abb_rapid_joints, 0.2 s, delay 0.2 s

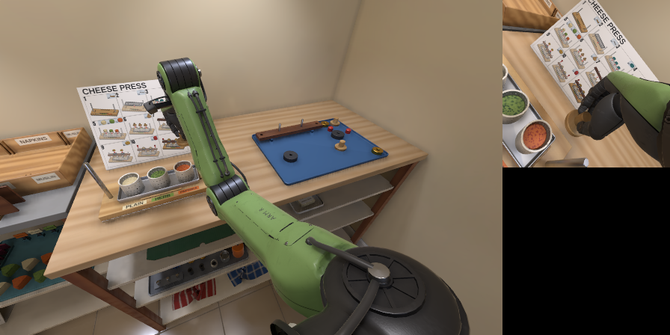R joints 62 4 89 -111 -9, 659 -196 1040, 5 -13 -99, 100 7 4, 14, tips 15 32 124, 24 59 125, 6 62 125, -10 42 56. Torso joints 588. Base. Head -38 41. Camera 117 -52 1352, 59 -46 -66, -61 -79 0
MoveAbsJ [61.9,3.6,89.0,-111.3,-9.2], vmax, fine, tool0;
g_MoveTo 13.6;
Set_thumb [14.8,31.9,123.9];
Set_index [24.1,58.9,125.3];
Set_middle [5.7,62.1,124.8];
Set_ring [-9.9,42.0,55.8];
Set_torso [588.4];
Set_base [0.0,0.0,0.0];
Set_head [-37.9,41.3];

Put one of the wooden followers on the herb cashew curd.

MoveAbsJ [58.6,-7.6,90.9,-111.1,-18.0], vmax, fine, tool0;
g_MoveTo 0.3;
Set_thumb [16.6,45.3,120.1];
Set_index [22.8,51.5,122.6];
Set_middle [5.5,56.2,123.1];
Set_ring [-9.9,42.1,55.7];
Set_head [-37.7,41.3];
